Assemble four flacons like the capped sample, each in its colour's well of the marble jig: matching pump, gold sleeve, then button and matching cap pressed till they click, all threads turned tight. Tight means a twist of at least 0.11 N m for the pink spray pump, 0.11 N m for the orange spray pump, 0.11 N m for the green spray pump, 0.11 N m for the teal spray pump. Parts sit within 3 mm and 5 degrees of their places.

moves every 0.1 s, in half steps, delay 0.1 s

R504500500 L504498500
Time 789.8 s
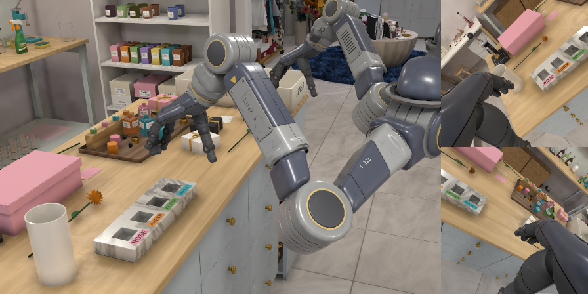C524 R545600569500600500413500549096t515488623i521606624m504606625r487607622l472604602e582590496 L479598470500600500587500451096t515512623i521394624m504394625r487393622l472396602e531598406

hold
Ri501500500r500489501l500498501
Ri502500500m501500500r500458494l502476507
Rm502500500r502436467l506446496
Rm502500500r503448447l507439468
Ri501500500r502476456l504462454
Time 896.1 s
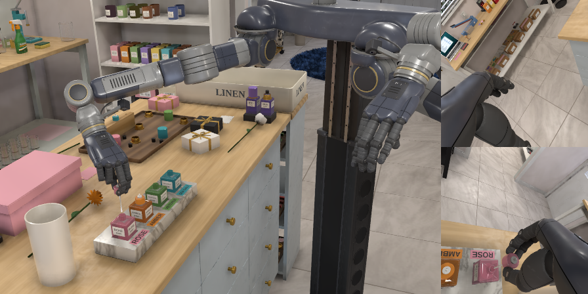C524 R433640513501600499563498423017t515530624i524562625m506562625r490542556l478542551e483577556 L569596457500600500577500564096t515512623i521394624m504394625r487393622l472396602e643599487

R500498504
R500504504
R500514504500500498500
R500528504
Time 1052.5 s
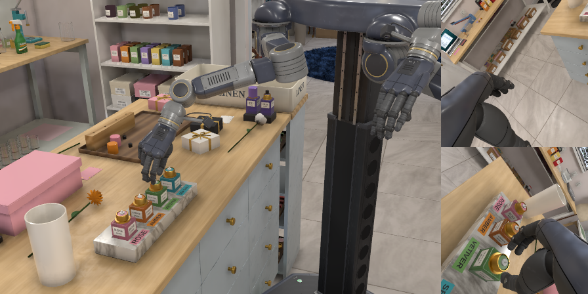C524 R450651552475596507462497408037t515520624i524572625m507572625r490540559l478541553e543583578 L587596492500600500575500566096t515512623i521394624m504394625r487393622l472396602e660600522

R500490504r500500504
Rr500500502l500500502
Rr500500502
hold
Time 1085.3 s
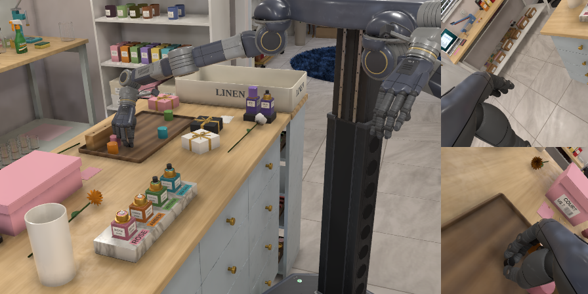C524 R410678671500600498483498401009t514532625i524555626m507556627r490540566l478539560e466600656 L587596493500600500575500566096t515512623i521394624m504394625r487393622l472396602e660599523

R502494500t502514496
R502464498r500500497
R504430492m500496498r500500497l501501497
R508402476e491440444
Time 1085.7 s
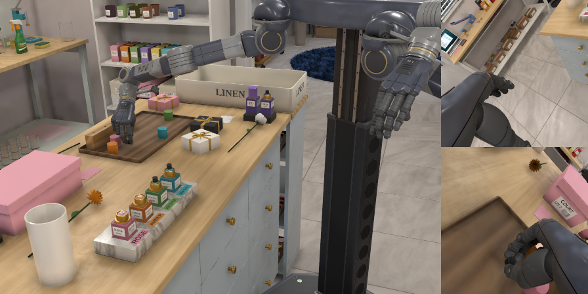C524 R410673670499600498483498401006t514535624i524556626m506557625r490540563l479539557e465598654 L587596493500600500575500566096t515512623i521394624m504394625r487393622l472396602e660599523

R513390456t502512496i498492497m500495498r500500497e497428426
R519398426500504500500t502514496i498491497r500500497l500500498e506434406
R524420402500506498500t502515495m500494497l500500498e522446390 Le502500500
R526446384500506498500r500501497l500500498e536456387
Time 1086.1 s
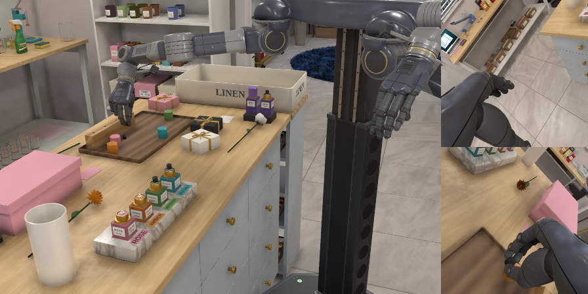C524 R413651658499600498481498402006t514535624i524555626m506557625r490540559l479540554e465584637 L587596493500600500575500566096t515512623i521394624m504394625r487393622l472396602e660599523

R530470377500508498500l500501498e548470387
R530486373500510500500e558480391
R530496373500510500500e564480403
R531500371498510498500i498490496r499501499l500501499e572482411
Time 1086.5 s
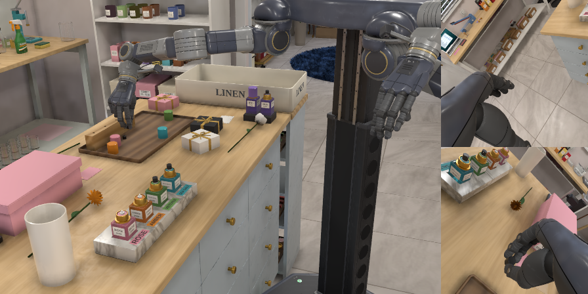C524 R419645630499600499475498403006t514535624i524555626m506556625r490541557l479541552e476576613 L587596493500600500575500566096t515512623i521394624m504394625r487393622l472396602e660599523

R531500371500512500500e576486419
R530498373500512500500e581490426
R530498373500512500500r500502499e579494438
R530500373500512500500e579494448
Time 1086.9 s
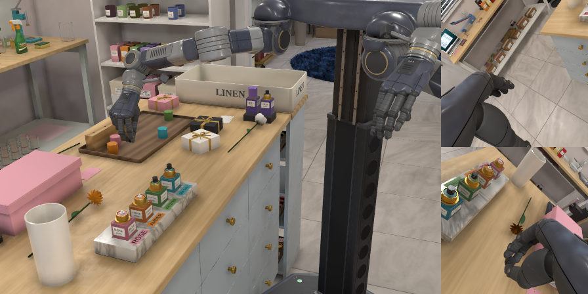C524 R427645597499600499465499406005t514535624i525555626m506556625r490542556l478542551e497573591 L587596493500600500575500566096t515512623i521394624m504394625r487393622l472396602e660599523

R530500373498512500500e579496456
R528498373498510500500e575502463
R528498373500510500500e567504471
R528500375500510500500e562506477
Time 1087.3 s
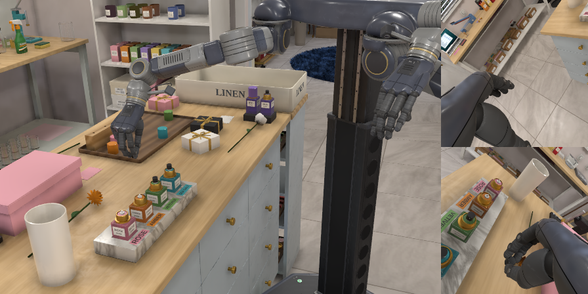C524 R433645571500600499458499409005t514535624i525555626m506556625r490543556l478542551e510572584 L587596493500600500575500566096t515512623i521394624m504394625r487393622l472396602e660599523

R528500375498508502500e548512483
R528504379500508502500e536520487
R526510388500508500500e524526490
R520518416e514524496
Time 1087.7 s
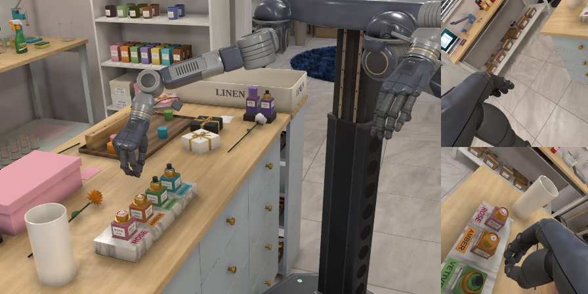C524 R439646543499600499452499412005t514535624i525555626m506556625r490543556l478542551e522575580 L587596493500600500575500566096t515512623i521394624m504394625r487393622l472396602e660599523

R513526450498502500500
R506520480
hold
hold
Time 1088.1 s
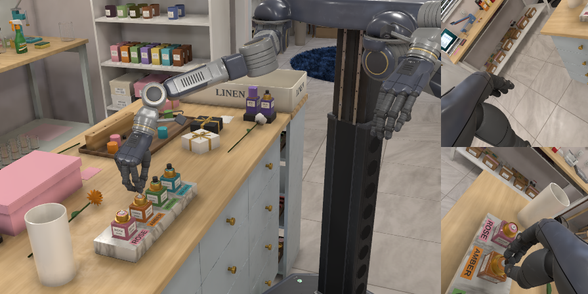C524 R442651533500600499451499413005t514535624i525555626m506556625r490543556l478542551e523579580 L587596492500600500575500566096t515512623i521394624m504394625r487393622l472396602e660599523

Rt504515495i497491497
hold
hold
R498498504
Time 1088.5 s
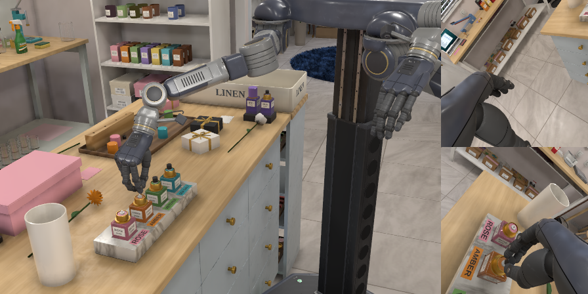C524 R442650533499600499451499413006t515535624i524555626m506556625r490543556l478542551e523579579 L587596493500600500575500566096t515512623i521394624m504394625r487393622l472396602e660599523

R498498506
hold
hold
hold
R500504502496500496500
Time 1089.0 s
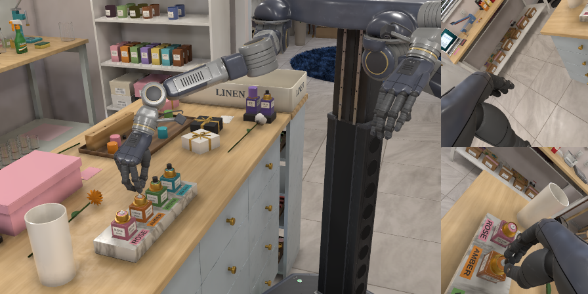C524 R442650533500600499451499413006t515535624i524556626m506556625r490543556l478542551e523579580 L587596493500600500575500566096t515512623i521394624m504394625r487393622l472396602e660599523

R498510500494500492500
R498510502
R500508504
R502506504
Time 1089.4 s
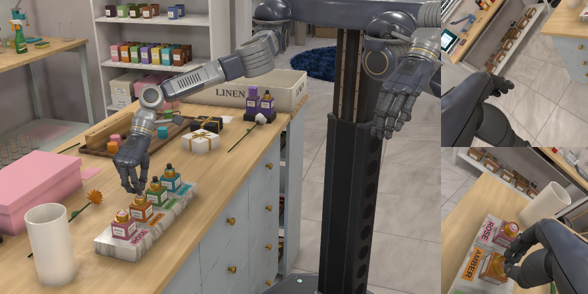C524 R441652533503600496451498413006t515535624i524556626m506556625r490543556l478542551e521580580 L587596493500600500575500566096t515512623i521394624m504394625r487393622l472396602e660599523

R502504502
Rt502515495m499495498
R500500504
hold
